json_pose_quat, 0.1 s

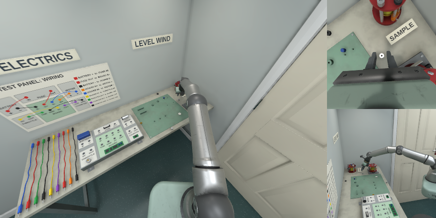R 859 26 65, 46 5 -89, 10 -100 0, 30. Head 2 45. Camera 13 153 719, 70 3 -71, 4 -100 0
{"arm": {"position": [0.859, 0.026, 0.065], "rotation": [0.013, -0.970, -0.046, -0.237], "gripper": 0.030}, "head": [0.039, 0.792]}

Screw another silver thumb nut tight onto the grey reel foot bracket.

{"arm": {"position": [0.860, 0.028, 0.043], "rotation": [0.013, -0.968, -0.054, -0.243]}}
